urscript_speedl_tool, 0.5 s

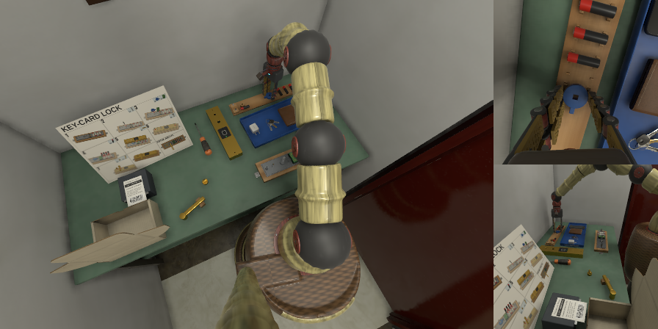R 117 900 785, -1 100 0, 63 0 -77, 40. Base. Camera 934, 0 92 39, 100 1 0

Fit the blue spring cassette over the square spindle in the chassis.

speedl(in_tool([-0.003, 0.002, -0.118, 0.00, 0.00, 0.00]), a=5)
rq_move(197)
set_base([0.000, 0.000, 0.000])
